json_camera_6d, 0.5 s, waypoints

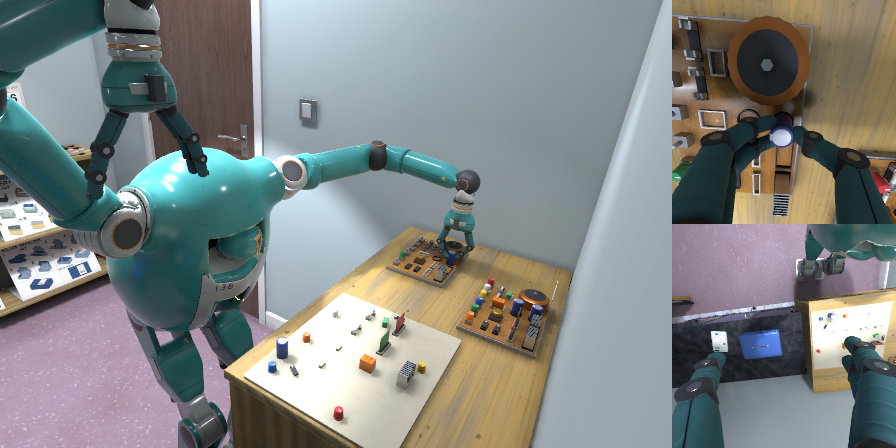R -252 -66 561, -5 92 40, 61 -29 74, 126, tips 0 -75 146, 12 74 147, -12 74 147. L 362 93 1274, -6 91 41, 84 26 -47, 14, tips 0 16 144, 12 -16 146, -12 -15 146. Base. Camera 624, 5 -92 -40
{"right": {"position": [-0.252, -0.066, 0.561], "rotation": [-0.793, -0.280, 0.541, 0.607, -0.289, 0.741], "gripper": 0.126, "thumb": [0.000, -0.075, 0.146], "index": [0.012, 0.074, 0.147], "middle": [-0.012, 0.074, 0.147]}, "left": {"position": [0.362, 0.093, 1.274], "rotation": [0.532, -0.321, 0.783, 0.845, 0.265, -0.465], "gripper": 0.014, "thumb": [0.000, 0.016, 0.144], "index": [0.012, -0.016, 0.146], "middle": [-0.012, -0.015, 0.146]}, "base": [0.000, 0.000, 0.000]}

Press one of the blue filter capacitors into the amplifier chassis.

{"right": {"position": [-0.250, -0.067, 0.562], "rotation": [-0.793, -0.280, 0.541, 0.607, -0.287, 0.741], "gripper": 0.126, "thumb": [0.000, -0.075, 0.146], "index": [0.012, 0.074, 0.147], "middle": [-0.012, 0.074, 0.147]}, "left": {"position": [0.362, 0.093, 1.273], "rotation": [0.533, -0.319, 0.783, 0.843, 0.272, -0.463], "gripper": 0.021, "thumb": [0.000, 0.020, 0.144], "index": [0.012, -0.020, 0.146], "middle": [-0.012, -0.019, 0.146]}, "base": [0.000, 0.000, 0.000]}
